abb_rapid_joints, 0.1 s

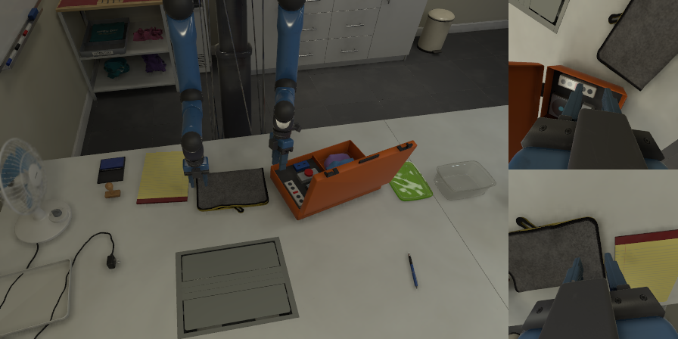R joints 2 10 93 0 -103 0, 500 -230 101, 0 0 -100, -3 -100 0, 42. L joints -15 10 106 1 -100 -54, 523 90 175, 26 -9 -96, -91 -36 -21, 38. Torso joints 721. Base. Camera 1443 -162 1182, -67 11 -74, 17 99 0
T_ROB_R: MoveAbsJ [1.9,10.4,93.2,-0.2,-103.3,0.0], vmax, fine, tool0;
T_ROB_R: g_MoveTo 42.4;
T_ROB_L: MoveAbsJ [-15.2,9.7,106.2,1.4,-100.2,-54.0], vmax, fine, tool0;
T_ROB_L: g_MoveTo 38.3;
Set_torso [721.3];
Set_base [0.0,0.0,0.0];

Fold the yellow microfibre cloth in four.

T_ROB_R: MoveAbsJ [2.4,9.9,93.1,0.8,-102.6,-0.3], vmax, fine, tool0;
T_ROB_R: g_MoveTo 50.5;
T_ROB_L: g_MoveTo 38.8;
Set_base [0.0,0.1,0.0];
